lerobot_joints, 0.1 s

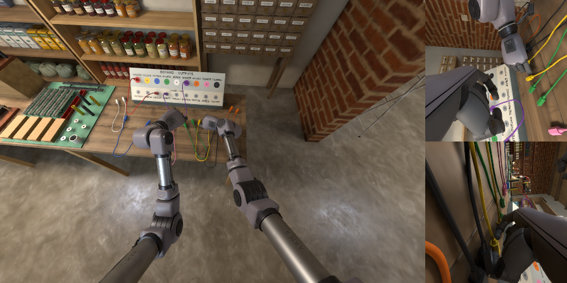R joints 41 -17 47 38 -44 -116, 719 26 824, 74 9 -67, 0 99 13, 11, tips 15 28 109, 22 64 109, 5 43 74, -11 41 65, -27 38 59. L joints 20 -11 107 13 -68 -78, 636 176 974, 71 24 -66, -43 89 -14, 6, tips 16 -32 108, 22 -61 110, 5 -43 74, -11 -40 66, -27 -38 60. Torso joints 444. Base. Head 0 63. Camera 223 0 1538, 46 0 -89, 0 -100 0
{"right_j1.pos": 40.6, "right_j2.pos": -16.7, "right_j3.pos": 46.9, "right_j4.pos": 38.4, "right_j5.pos": -44.0, "right_j6.pos": -115.9, "right_grip.pos": 12, "right_thumb_x.pos": 15.1, "right_thumb_y.pos": 27.6, "right_thumb_z.pos": 108.6, "right_index_x.pos": 22.5, "right_index_y.pos": 64.2, "right_index_z.pos": 109.0, "right_middle_x.pos": 5.0, "right_middle_y.pos": 43.5, "right_middle_z.pos": 73.9, "right_ring_x.pos": -11.4, "right_ring_y.pos": 40.5, "right_ring_z.pos": 65.5, "right_little_x.pos": -27.1, "right_little_y.pos": 37.8, "right_little_z.pos": 59.4, "left_j1.pos": 20.1, "left_j2.pos": -10.6, "left_j3.pos": 107.3, "left_j4.pos": 12.9, "left_j5.pos": -68.3, "left_j6.pos": -77.7, "left_grip.pos": 6, "left_thumb_x.pos": 15.6, "left_thumb_y.pos": -31.5, "left_thumb_z.pos": 108.1, "left_index_x.pos": 22.2, "left_index_y.pos": -61.3, "left_index_z.pos": 109.5, "left_middle_x.pos": 5.0, "left_middle_y.pos": -43.5, "left_middle_z.pos": 74.4, "left_ring_x.pos": -11.3, "left_ring_y.pos": -39.7, "left_ring_z.pos": 65.9, "left_little_x.pos": -27.0, "left_little_y.pos": -37.5, "left_little_z.pos": 59.7, "t1.pos": 444.5, "forward.pos": 0.0, "left.pos": 0.0, "turn_left.pos": 0.0, "pan.pos": -0.1, "tilt.pos": 62.9}

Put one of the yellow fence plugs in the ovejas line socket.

{"right_j1.pos": 40.5, "right_j2.pos": -16.6, "right_j3.pos": 46.8, "right_j4.pos": 38.5, "right_j5.pos": -43.9, "right_j6.pos": -116.0, "right_grip.pos": 5, "right_thumb_x.pos": 15.6, "right_thumb_y.pos": 32.0, "right_thumb_z.pos": 108.6, "right_index_x.pos": 21.5, "right_index_y.pos": 60.2, "right_index_z.pos": 110.0, "right_middle_x.pos": 5.0, "right_middle_y.pos": 43.5, "right_middle_z.pos": 73.5, "right_ring_x.pos": -11.5, "right_ring_y.pos": 40.5, "right_ring_z.pos": 65.6, "right_little_x.pos": -27.1, "right_little_y.pos": 37.7, "right_little_z.pos": 59.5, "left_j1.pos": 20.0, "left_j2.pos": -10.7, "left_j3.pos": 107.4, "left_j4.pos": 12.9, "left_j5.pos": -68.4, "left_j6.pos": -77.7, "left_grip.pos": 6, "left_thumb_x.pos": 15.7, "left_thumb_y.pos": -31.7, "left_thumb_z.pos": 108.0, "left_index_x.pos": 22.1, "left_index_y.pos": -61.4, "left_index_z.pos": 109.8, "left_middle_x.pos": 5.0, "left_middle_y.pos": -43.5, "left_middle_z.pos": 74.5, "left_ring_x.pos": -11.4, "left_ring_y.pos": -39.7, "left_ring_z.pos": 65.9, "left_little_x.pos": -26.9, "left_little_y.pos": -38.0, "left_little_z.pos": 59.4, "t1.pos": 444.3, "forward.pos": 0.1, "left.pos": 0.1, "turn_left.pos": 0.0, "pan.pos": -0.1, "tilt.pos": 62.9}
